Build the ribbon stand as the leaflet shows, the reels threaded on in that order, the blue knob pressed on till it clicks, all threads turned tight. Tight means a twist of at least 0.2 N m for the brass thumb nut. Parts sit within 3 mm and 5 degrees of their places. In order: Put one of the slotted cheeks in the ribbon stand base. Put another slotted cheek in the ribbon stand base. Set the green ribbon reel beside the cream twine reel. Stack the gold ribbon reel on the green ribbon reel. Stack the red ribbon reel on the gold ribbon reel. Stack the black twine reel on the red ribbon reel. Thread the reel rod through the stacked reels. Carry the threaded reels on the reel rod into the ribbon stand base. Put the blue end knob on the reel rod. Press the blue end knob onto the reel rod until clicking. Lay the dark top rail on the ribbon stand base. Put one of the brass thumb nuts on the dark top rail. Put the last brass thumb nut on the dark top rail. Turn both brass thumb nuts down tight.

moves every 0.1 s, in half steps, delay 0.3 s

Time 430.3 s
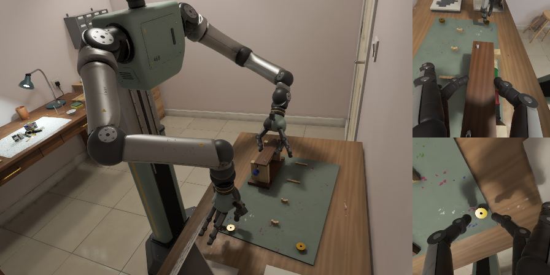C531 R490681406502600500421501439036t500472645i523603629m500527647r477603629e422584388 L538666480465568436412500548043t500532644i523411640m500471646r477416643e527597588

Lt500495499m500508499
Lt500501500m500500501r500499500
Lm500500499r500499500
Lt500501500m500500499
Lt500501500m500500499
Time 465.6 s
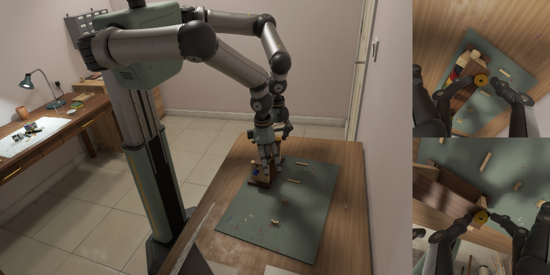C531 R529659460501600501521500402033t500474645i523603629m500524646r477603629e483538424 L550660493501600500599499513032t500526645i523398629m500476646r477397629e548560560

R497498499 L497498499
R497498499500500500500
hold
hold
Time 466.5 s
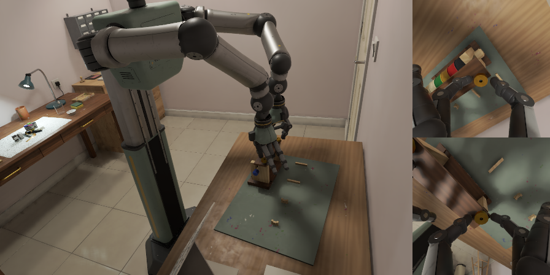C531 R529659460501600501539501408032t500474645i523603629m500524646r477603629e483537425 L550660494501600500595499530032t500526645i523398629m500476646r477398629e548559559

R497500499500508500500t500504498i500499501m500494498r500499501 L497500499500506500500t500496499i500501501m500506498r500501501
R497500499500546500500t500509496i500496503m500487495r500496503 L497500499500546500500t500492497i500504503m500513495r500506505
R497500499500586500500t500512495i500493506m500481492r500493506 L497500499500588500500t500488496i500506505m500518493
R497498499500606500500i500494505 L497498499500606500500t500489496i500506505r500506505
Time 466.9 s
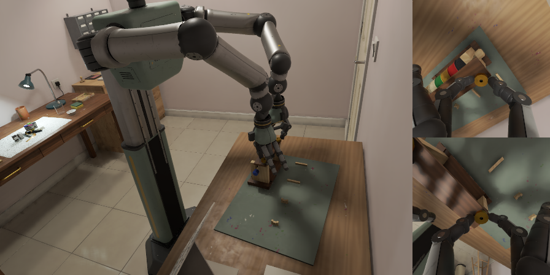C531 R528659460501600501538501407024t500479645i523603629m500520647r477603629e483537425 L550660494501600500595499530023t500521645i523398629m500480647r477398629e548559559

R497498499500608500500t500512496i500494505m500483494r500494505 L497498499500608500500t500488496i500506505m500517494r500506505e502474485
R497498499499610498500i500494505r500494505 L497498499500608500500i500507505r500506505
R497498499499610498500i500493505r500493505 L497498499499610498500i500507504m500517494r500507505
R497498499500608500500 L497498499499610498500t500489496i500507504
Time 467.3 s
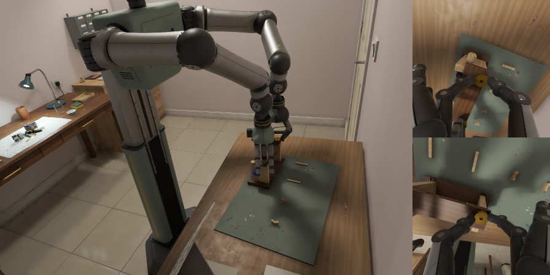C531 R529660460501600501475501403020t500480644i523597634m500518645r477597634e482542421 L550660493501600500594499467020t500520644i523403634m500482645r477404634e549556558

R497498499500610500500 L497498499500610500500i500507504e500472481
R496498500500610500500i500497502 L497498499500608500500i500506503r500503502
R496498500500608500500 L497498499500608500500i500505503r500504502
R496498500500608500500 L497498499500610500500i500505503
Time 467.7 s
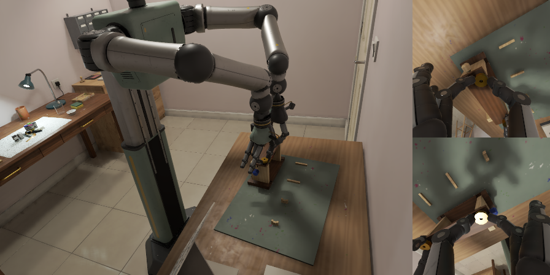C531 R529660460502600500412502453020t500480644i523590639m500518646r477588641e479550418 L550660493502600500539499408020t500520644i523412639m500482646r477411640e549551556

R496498500500610500500e496524500 L497498499500610500500
R496498500500610500500 L497498499500610500500i500504502r500503502e498492489
R496498500500608500500e496516500 L497498499500608500500i500504502r500504502
R497498502502610499500e498510501 L496498500500608500500
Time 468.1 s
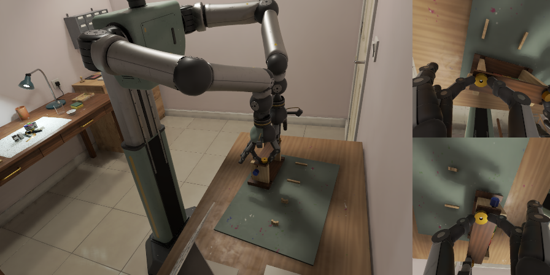C531 R529660460501600499406501533020t500480644i523587641m500518646r477586642e477557416 L550660493501600499459500409020t500520644i523418643m500482646r477415642e549544553

R497498502500602500500e503496505 L496498500499602498500r500501500
R497498502500562500500 L496498500498564501500r500501500
R498498501500524500500 Lr500502501
L497500499500502500500
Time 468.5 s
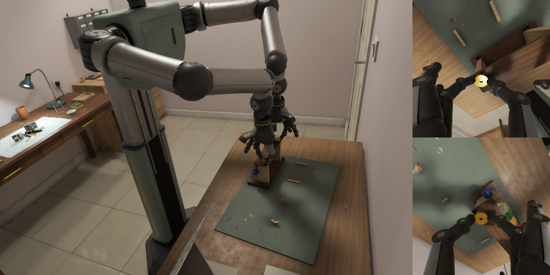C531 R529660460501600500468501595020t500480644i523587641m500518646r477586642e477560416 L550660493501600499403501476020t500520644i523422645m500482646r477419644e549539549

Lm500518493r500503501
hold
Rt500509497m500488496r500502499 Lt500492497m500514495r500501500
R497496502t500503499m500496499r500501500 Lt500497499m500505499r500499500
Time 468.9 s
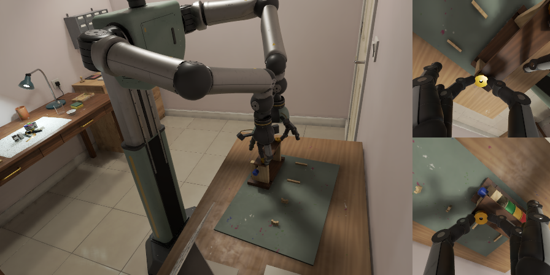C531 R529660460500600500479501598020t500480644i523587641m500518646r477586642e477560416 L550660493501600499401501486020t500519644i523422645m500482646r477421645e549538549

Rt500499500m500501500 L498498501t500501500m500499500r500498500
R496496500
R496496500500492500500m500501500 L498496501500494500500t500501500
R496496500500454500500t500500499m500501500r500501500e507482503 L498496501500454500500t500501500m500499500
R496498500500412500500t500497500i500501499m500503500r500502499 L497498499500412500500t500503500m500497500
R498496501499394498500m500504500 L498498501500396500500t500503500
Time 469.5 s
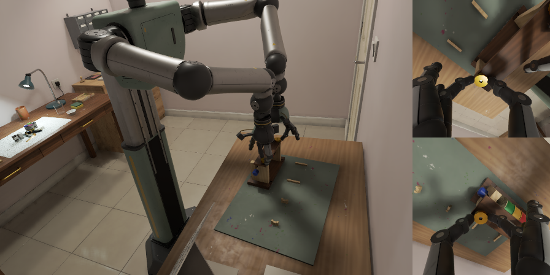C531 R529659460501600500478500597023t500478645i523587641m500519646r477586642e477560416 L550660493501600499401501485023t500521644i523422645m500480646r477420645e549538549

R498498501500392500500t500497500m500502500 L498498501500392500500m500498500
R497498499500392500500i500503498m500501500r500503498e510464508 L497498499502390499500i500493497r500494496
R497498499500390500500t500499500i500509494m500501500r500508494 L497500499502390499500t500501500i500484491m500499500r500489493
R497498499500390500500i500511492r500507495 L498498501499392498500t500501500i500484490m500499500r500487492
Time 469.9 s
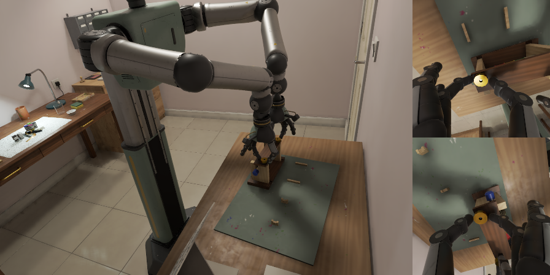C531 R528659460501600499424501565029t500476645i523588641m500522646r477587641e478555417 L550660493501600499429500429028t500524644i523422645m500477646r477420645e549543552

R497498499500390500500i500510493r500508494 L498498501499390498500t500501500i500485490r500487491
R497498499500390500500m500501500r500509493 L497498499500390500500t500501500i500490493r500488491
R499498498502392499500i500504496r500508494 L497500499500390500500i500493495r500490492
R499498498502390499500i500504497e511464519 L498498501500390500500i500495496e498522504
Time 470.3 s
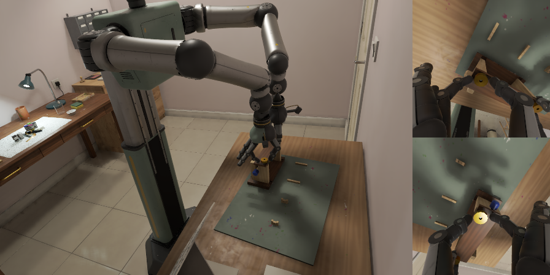C531 R528659460501600500401501488031t500474645i523597634m500523646r477594637e480548419 L550660493502600499504499400031t500525644i523408637m500476646r477410638e549549555

R497498499500390500500e510472517 L498498501500390500500
R498498501499390498500r500502498e504492507 L497498499500392500500
R498498501500390500500e502502503 L496498500500392500500r500499499
R497498499500392500500e500506500 L497498499500390500500
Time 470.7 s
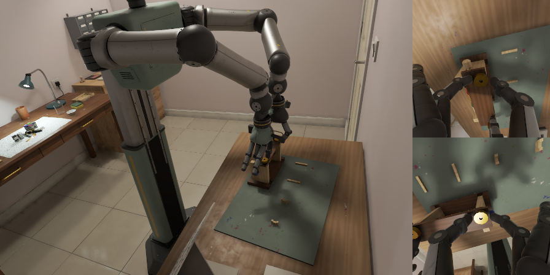C531 R528659460502600501442501418032t500474645i523602630m500524646r477601631e482540422 L550660493501600500577499436031t500525645i523399630m500476646r477399630e549555558

R498498501500400500500r500503497 L497500502502398499500e497514495
R498500501500438500500 L497498499502438499500
R497498499500478500500 L497498499500478500500
hold
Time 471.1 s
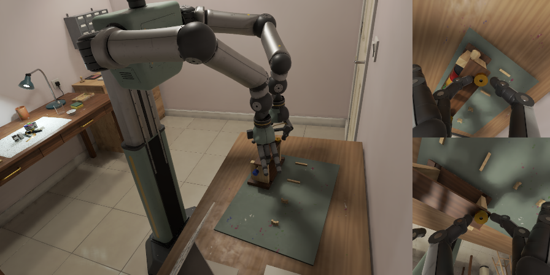C531 R528659460501600501520501402032t500474645i523603629m500524646r477600631e482539423 L550660493501600500599499513032t500526645i523398629m500476646r477398629e548560560

hold
Rt500501500m500499500r500502498 Lt500499500m500501500
R496500498t500505500m500496500 Lt500496500m500504500
R496500498499500498500
R497500499m500496500 Lt500496500m500504500
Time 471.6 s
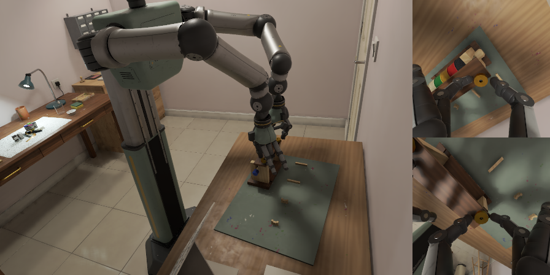C531 R529659460501600501538501408032t500474645i523603629m500524646r477601631e483537424 L550660493501600501595499531032t500525645i523398629m500476646r477398629e548560559

Rt500499500m500496500 Lt500496500m500504500
R497500499500508500500t500502499m500497499 L497500502500508500500t500499500m500503499
R497500499502546499500t500507498i500496503m500490497r500500499 L497500499500546500500t500494498i500502502m500510496r500503503
R497500499502586499500t500513496i500494505m500484494r500497503 L497498499500588500500t500490496i500506505m500517493r500505504
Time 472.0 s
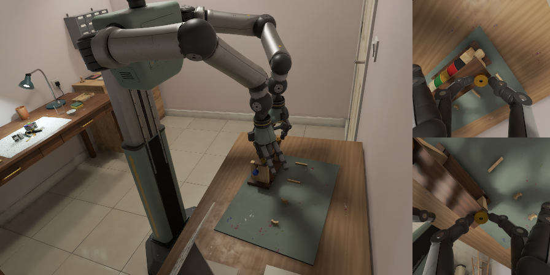C531 R528660460501600501538500408025t500478645i523603629m500520646r477600632e483537424 L550660493501600501595499530025t500522645i523398629m500479647r477398629e548560559

R496498500500606500500i500494505m500483494r500494505 L497498499500606500500t500489496m500517493r500506505e503474486
R496498500500610500500t500513496i500494505m500483494r500494505 L497498499500608500500t500489496i500507505m500517494r500506505
R496498500500610500500i500494505r500494504 L498496501500610500500i500506505r500506505
R497498502500608500500i500493505r500495503 L498496501500610500500i500507505r500507505
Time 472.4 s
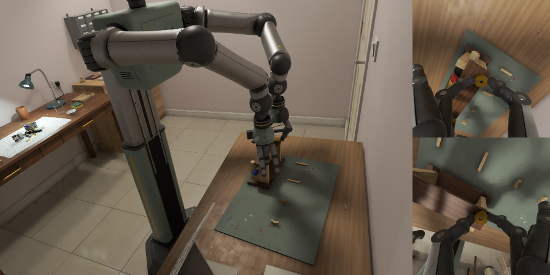C531 R529660460502600501495501400020t500480644i523598633m500518646r477597634e482541422 L550661493501600501599499487020t500520644i523401632m500482645r477401632e548559559

R497498502500610500500i500493505r500496502 L499496498499610498500t500489496i500507504r500507504e502472487
R497498502502610499500m500483493r500494503 L497496499500610500500i500506504r500507504
R496498500502610499500i500496503r500493504 L497498499500610500500i500506504r500507504
R497498502500610500500i500498501r500493504 L497498499500610500500i500507504r500507504
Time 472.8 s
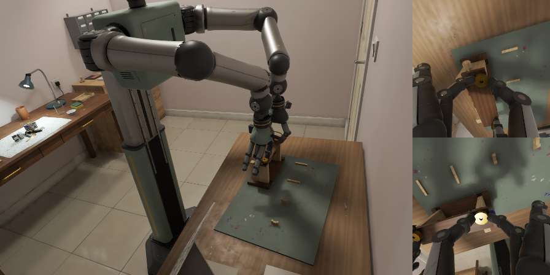C531 R529660460502600500423501436019t500480644i523591638m500518646r477590639e480548418 L550661493501600500557500418019t500520644i523408638m500483646r477408637e549553557

R497498502500610500500r500493503 L497496499500610500500i500504502r500507504e499472482
R497498502500610500500i500501499 L497498499498610501500r500506503
R497498502500610500500e498524504 L497498499498610501500i500502501r500505503e497482488
R499498503500608500500e500510504 L496496500500608500500e499492491
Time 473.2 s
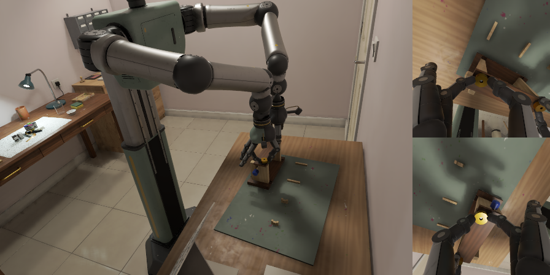C531 R528660460502600499403502524019t500480645i523585643m500518646r477581644e477557416 L550660493502600500468500405019t500520644i523417643m500482646r477417643e549546553

R499498503502608499500e506498506 L496496500500608500500
R499498503502604499500e502498503 L496498500500604500500
R498498501500564500500 L497498499500564500500
R497498502500522500500 L496496500500522500500
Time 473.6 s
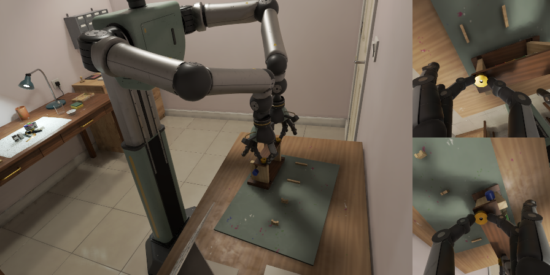C531 R528660460501600499443501582019t500480645i523584643m500518646r477578644e476561416 L550660493501600499414501450019t500520644i523419644m500482646r477421645e549543552

hold
hold
hold
hold
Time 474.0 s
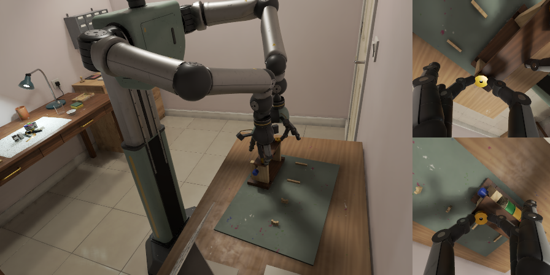C531 R528660460501600500479501598019t500480645i523584643m500517646r477578644e476560416 L550660493501600499401501487019t500520644i523419644m500482646r477422645e549540549

Rt500509497i500504498m500487496r500499501 Lt500492497i500501500m500513495
Rt500503499i500501499m500496499r500499500 Lt500497499m500505499
R497496502t500499500i500499500m500501500r500500499 Lt500501500i500499500m500499500
R497496502500492500500i500499501r500501500 L497494499499492498500i500499500
R497496502500454500500i500497502m500501500r500501500 L498494501499454498500t500501500
R496496500500412500500t500500499m500501500 L498496501500414500500t500501500m500500499
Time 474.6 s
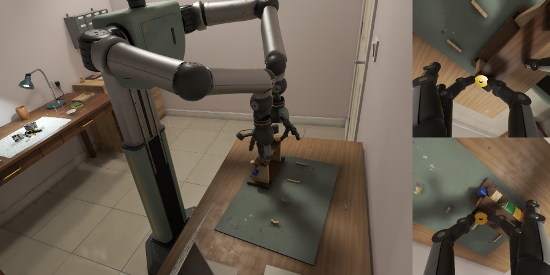C531 R528660460501600500479501598020t500480645i523586642m500518646r477578645e476560416 L550660493501600499401501487020t500520644i523420644m500482646r477422645e549540549

R497498499500394500500t500498500i500503498m500503500r500504498 L498500501500394500500t500503500m500498500
R498498501500392500500t500497500m500504500e511466507 L498500501500390500500t500504500
R498498501499390498500t500497500 L498500501500390500500t500502500m500499500
R497498499499390498500r500503499 L498498501500392500500t500501500i500496498m500499500r500495498
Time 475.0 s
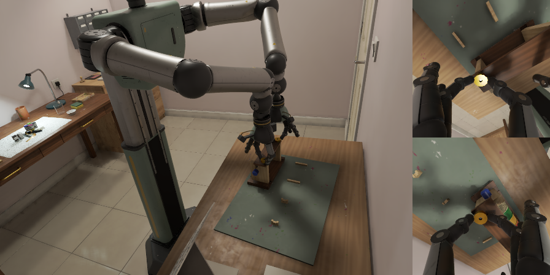C531 R528659460501600500439501579025t500477645i523583644m500520646r477579644e477557416 L550660492502600499416501446025t500521644i523419644m500479646r477422645e549544552

R496498498500392500500t500499500i500509494r500511494 L498498501500392500500t500501500i500489493m500498500r500486492
R496498498500392500500i500511492m500501500r500513492 L498500501500390500500i500485490r500486492
R499498498500392500500i500512491r500513491e512466516 L498500501500390500500t500502500i500486490r500488492
R498498501500390500500i500508493r500510492 L497498499499390498500i500489491r500489492
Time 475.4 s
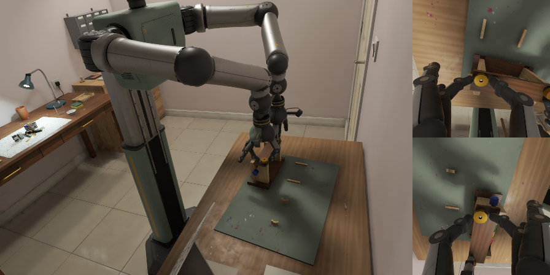C531 R528659460502600499402502519031t500474645i523587641m500523646r477583642e479551418 L550660493501600500473500404028t500524644i523418644m500478646r477421645e549549555

R500498500500390500500i500506494m500501500r500508494 L497498499499392498500i500492494r500490492
R497498499500390500500 L497498502500390500500i500495496
R497496499500392500500i500503498e506482510 L498498501500392500500r500495496e497518499
R497498499500392500500i500502498e503494505 L497498499500392500500
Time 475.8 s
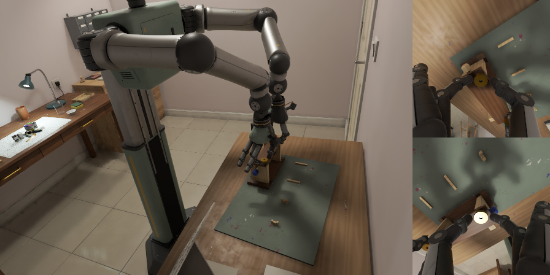C531 R528659460502600500426501432032t500474645i523598633m500524646r477598632e482542421 L550660493502600500562499421031t500526644i523402632m500476646r477404635e549556558

R497500499500392500500i500504496e503498505 L497498499500392500500t500500501
R498498501500400500500i500503497 L497498499500398500500e499504494
R498498501500436500500 L496498500500436500500
L496498500500478500500
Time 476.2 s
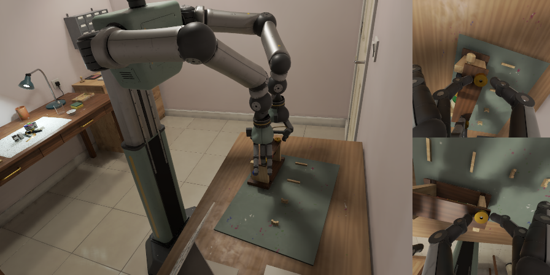C531 R528659460501600501500501400032t500474645i523599632m500524646r477602629e483539423 L550660493501600500600499492032t500526644i523398630m500476646r477397629e548560560

hold
hold
hold
hold
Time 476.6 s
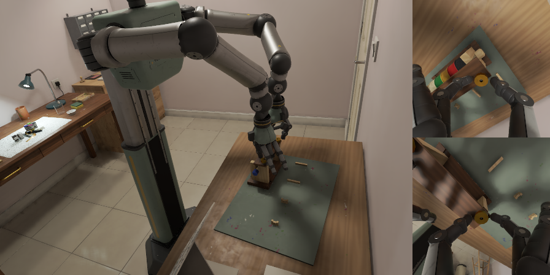C531 R528659460501600501537500407032t500474645i523602629m500524646r477602630e483537425 L550660493501600500595499530032t500526645i523398630m500476646r477397629e548560559

R497500499t500504500m500497500 Lt500496500m500503501
R496500498502500499500t500505500m500496500 L498498501t500494500m500504501
R496500498t500505500m500496500 Lm500505500
R497500499t500505500m500496500 Lt500499499m500502499
Rm500496500 L497500499t500495498i500501501m500508497r500501501
R497500499500508500500t500503499m500497499 L497500499500508500500t500490497i500505504m500515495r500504503
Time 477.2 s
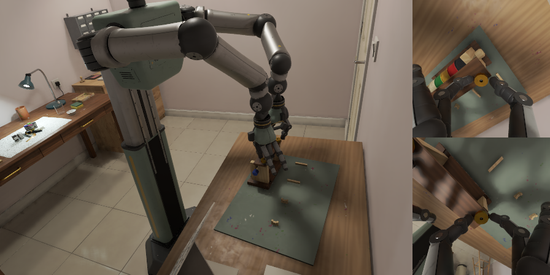C531 R528660460501600501537501407028t500476645i523602629m500523646r477602630e483537424 L550660493501600500595499530028t500523645i523398630m500478647r477397629e548560559

R497500499500546500500t500507497i500496504m500490496r500498502 L497500499500546500500t500486495i500506505m500521492r500507506
R497498499500586500500t500511495i500494505m500483493r500494505 L497498499500586500500i500506505m500519493r500506505e503476486
R497498499500604500500t500511495m500483493r500493506 L497498499502606499500t500488496i500506505r500506505
R497498499500610500500t500512496i500494505m500482494r500493505 L497498499502610499500i500506505r500506505
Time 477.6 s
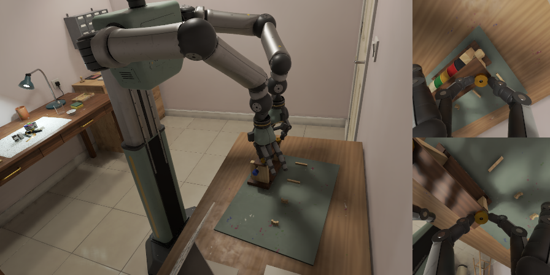C531 R528660460501600502535501406022t500479645i523602629m500520646r477602630e483537424 L550661493501600500596499528021t500520644i523399631m500481646r477399630e548560559

R497496499500610500500i500494505r500494505 L497498499500610500500i500507505r500507505
R496496500500608500500i500493505m500483494r500493505 L497498499500610500500
R496498500500610500500r500493504 L497498499500610500500
R497498499500612500500 L497498499500610500500i500503501r500503502e501472486
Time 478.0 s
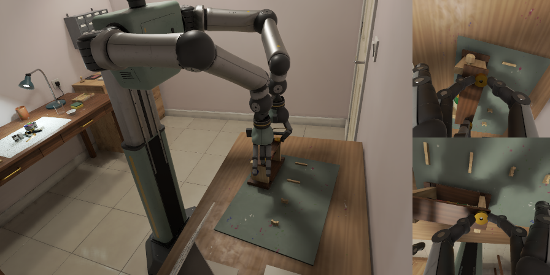C531 R528660460502600501464502407019t500481644i523596634m500518645r477596635e481544420 L550661493501600501590499456020t500520644i523406637m500482646r477406636e549555557

R497498499500610500500i500495503r500495503 L497498499500608500500
R496498500500608500500i500495503r500493504 L497498499500610500500i500504502
R497498502500608500500 L497498499500610500500i500506503
R497498502500608500500i500496502r500496502e493526500 L497498499500608500500i500507504
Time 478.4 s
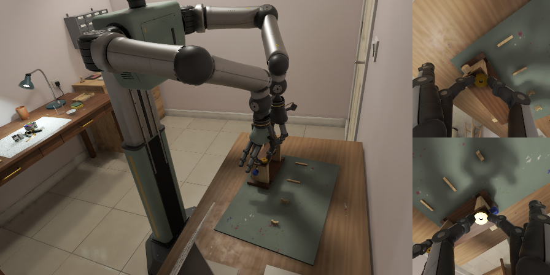C531 R528660460502600500403502474019t500480645i523589640m500518646r477587641e478554416 L550660493502600500519500402020t500519644i523413641m500482646r477412640e549548554

R497498502500610500500 L497498499500608500500e499488487
R497498502500610500500i500497501r500498501e497514502 L497498499500608500500
R498498501502610499500i500497501e502506503 L497498502500610500500
R498498501502602499500e505494504 L496498500500602500500
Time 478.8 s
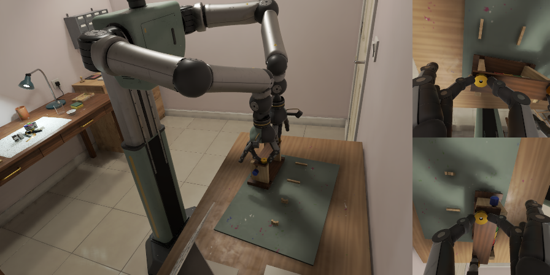C531 R528660460502600499410502544019t500480645i523584642m500518646r477581644e477559416 L550660493502600500449500414020t500519644i523418643m500482646r477413641e549544552

R498498501500564500500i500496502 L497498499500564500500
hold
L498498501
hold
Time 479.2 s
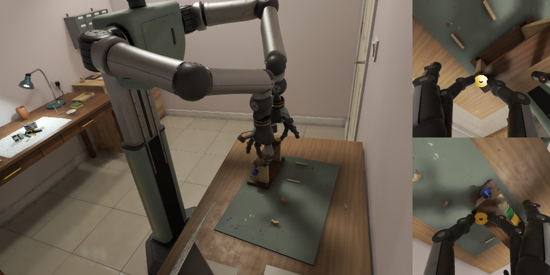C531 R528660460501600500470500595019t500480645i523580644m500518646r477580645e476560416 L550660492502600499403501477020t500519644i523421645m500482646r477413641e549539549

Rt500509497m500487496 L498498501500500500500t500491497m500514495
R497496502t500503499m500496499 Lt500497499m500505499
Rt500499500i500501500m500501500 Lt500501500m500499500
R497494502 L498496501
R497494502500492500500m500501500 L498496501500492500500t500501500m500499500
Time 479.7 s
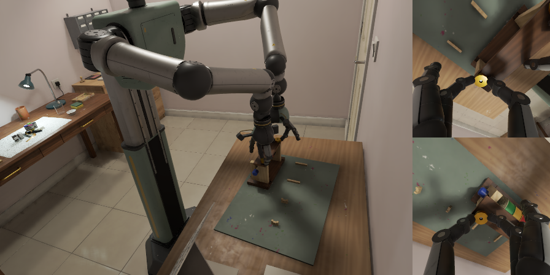C531 R528660460501600500479501598020t500480645i523577646m500518646r477579645e477560416 L550660492501600499401501487020t500520645i523421645m500481646r477413641e549538548

R496496500500454500500t500500499m500501500 L498496501500454500500
R496498500500414500500t500498500m500503500e510472505 L498496501500414500500t500503500m500497500
R498498501500396500500t500496500m500504500 L498498501500394500500t500504500m500496500
R498498501500390500500 L498498501500390500500t500504499
R497498502500390500500 L498498501499390498500t500502500i500490495r500494496
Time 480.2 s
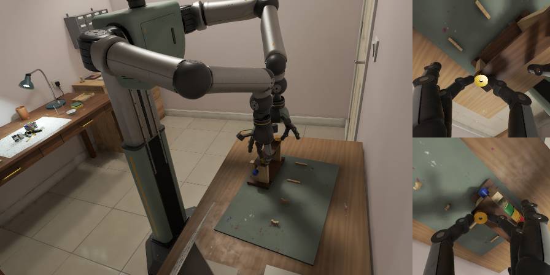C531 R528659460501600500465501594023t500478645i523579645m500519646r477579645e477559416 L550660492501600499404501473024t500522645i523421645m500480647r477413641e549539549

R497498499499390498500i500510494r500511494 L497498499500390500500t500501500i500486492r500492494
R496498498499390498500i500516490m500501500r500514492 L497500499500392500500i500487492
R496498498500392500500i500515491m500501500r500514492e511462514 L497498499500392500500i500487490r500496497
R499498498500392500500i500513491r500511492 L497498499500390500500i500489491r500489490
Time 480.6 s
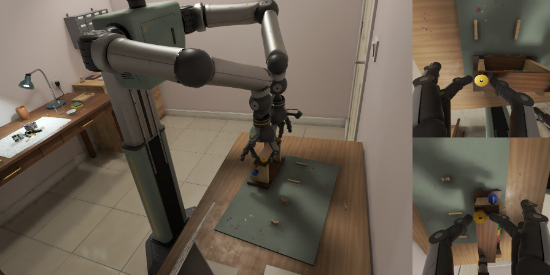C531 R528659460501600500408501539031t500474645i523578645m500523646r477579645e479552417 L550660493502600499454500411031t500525644i523419644m500476647r477412641e549546554

R500498500500390500500i500510492r500510492 L498498501500390500500t500501500r500489491
R497498499500390500500i500507494r500508493 L498500501502390499500
R497498499500390500500i500505496e507480512 L496498500502390499500i500498498r500494495
R497498499500392500500e504492507 L496498500500392500500r500497497
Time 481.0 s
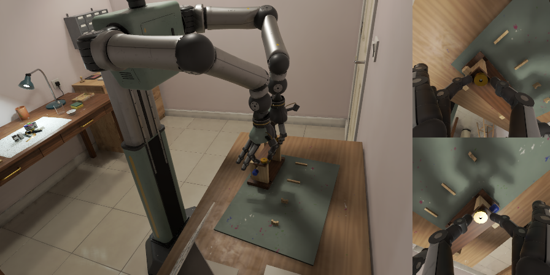C531 R528659460502600500409502459032t500474645i523595636m500524646r477595636e481544420 L550660493501600500534499406032t500526645i523402633m500476647r477406636e549552557

R497498499500390500500i500501499r500504497e502500503 L497498499500392500500
R498498501500390500500e501500502 L498498501502392499500e496520500
R498500501500398500500r500502498e503498505 L496500500500398500500e500500496
R497498499500438500500i500503497 L497498499499436498500
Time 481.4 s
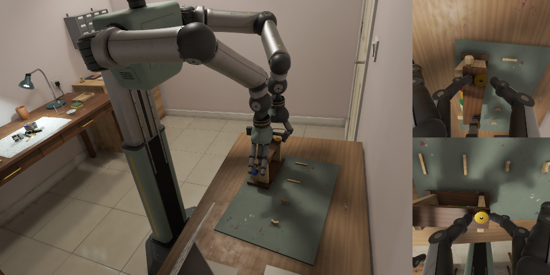C531 R528659460501600501469501405032t500474645i523603629m500524646r477600632e482539423 L550660493501600500592499461033t500526645i523398630m500476647r477398630e549558559

R497498499500478500500 L497498499500476500500
Ri500504496 L497498499500496500500
Ri500504496
Rt500502500i500502498m500499500 Lt500499500m500502500
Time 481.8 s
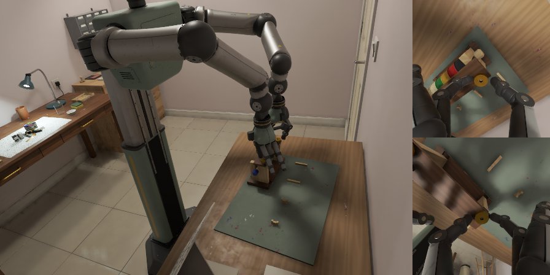C531 R528659460501600501536501407032t500474645i523599632m500524646r477603629e483538424 L550660493501600500596499528033t500526645i523398629m500476647r477397629e548559559

R496500498t500505500m500496500 Lt500496500m500505500
L496498500
R497500499t500505500i500503497m500496500 L496500500t500496500m500505500
R497500499t500502500m500498500 Lt500496500m500504500
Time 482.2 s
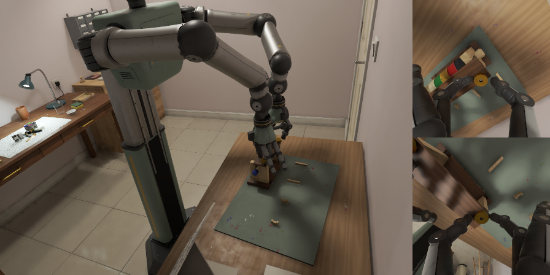C531 R528659460501600501537501407030t500475645i523600632m500523646r477603629e483538424 L550660493501600500596499529030t500526645i523398629m500477647r477397629e548559559

R497500499t500504499i500503498m500494499r500499501 Lt500496500m500501500
R497500499499508498500t500509497i500500499m500487496r500494505 L498500501500508500500t500497499i500501501m500507498r500501501
R497500499499546498500t500513495i500496503m500481493 L498500501500546500500t500492497i500504504m500514494r500506505
R497500499502586499500i500494505m500483493r500494505 L497500499500588500500t500489496i500506505m500520492e502478485
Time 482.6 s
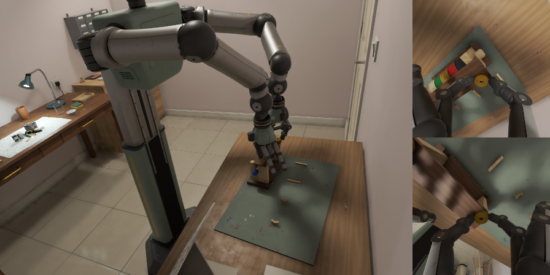C531 R528660460501600501537501407023t500479645i523599632m500520646r477603629e483538424 L550660493501600500596499529024t500522645i523398629m500480647r477397629e548559559

R497500499502606499500t500513495i500494505m500482493r500494505 L499498498500606500500i500506505r500506505
R497498499500608500500i500494505r500494505 L499498498500608500500t500489496i500506505m500519493r500506505
R497498499500608500500i500493505r500493505 L499498498500610500500i500506505r500506505
R497498499500610500500 L499498498500610500500i500507505r500507505
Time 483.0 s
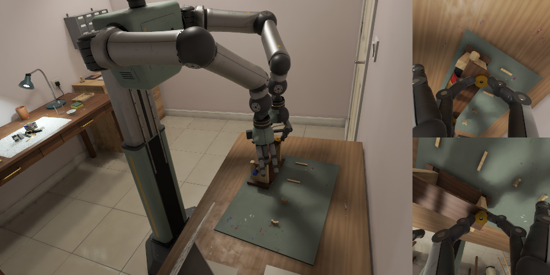C531 R528660460502600501493501400019t500480644i523596635m500518646r477597634e482541421 L550661493501600500599499485020t500520644i523402633m500482646r477402633e549557558

R496498500500610500500 L498498497500610500500r500507504e500472481
R497498502502610499500r500496502 L497498499499610498500
R497498502502610499500 L497498499500610500500i500504502r500506504
R497498502500610500500i500499501r500496502 L497498499500610500500i500505503r500507504
